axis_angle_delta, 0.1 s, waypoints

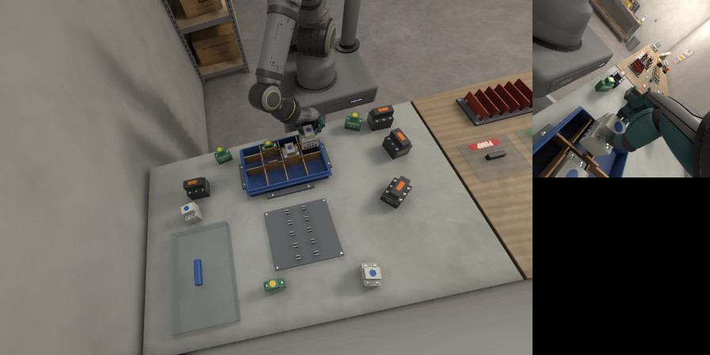R 308 -93 138, 0 0 -100, 1 100 0, 23, tips 13 21 104, 18 56 105, 3 57 106. Base. Camera 781 -211 773, -48 -5 -87, 19 97 -17

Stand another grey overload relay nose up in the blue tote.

position: 0.0 0.0 -4.5; rotation: -0.10 -0.13 -0.99 0.9; gripper: 0.8; thumb: 0.2 2.0 -0.6; index: -0.1 -1.1 -0.3; middle: 0.0 -0.6 -0.2
base: 0.0 0.0 0.0
